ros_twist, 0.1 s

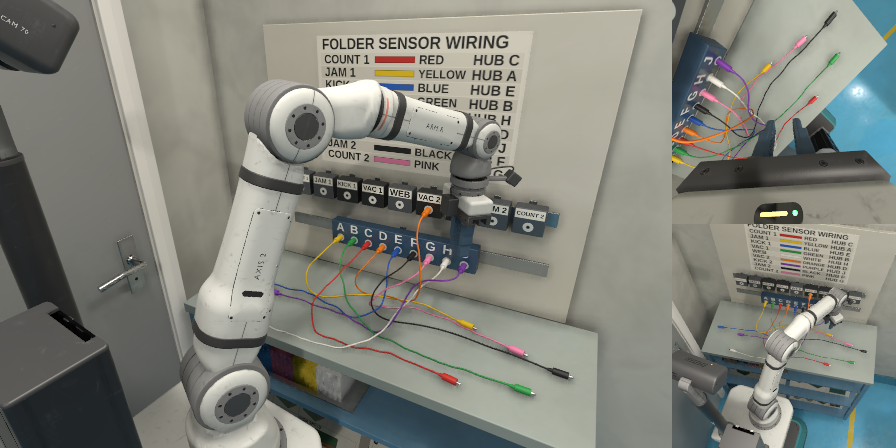R 521 -192 258, -2 3 -100, -67 -75 -1, 24. Base. Camera -228 -434 671, 73 53 -43, 58 -82 -3

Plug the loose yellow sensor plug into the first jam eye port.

twist: {linear: {x: 0.066, y: -0.096, z: -0.145}, angular: {x: 0.14, y: 0.01, z: -0.73}}
gripper: {position: 0.024}
cmd_vel: {linear: {x: 0.000, y: 0.000}, angular: {z: 0.00}}
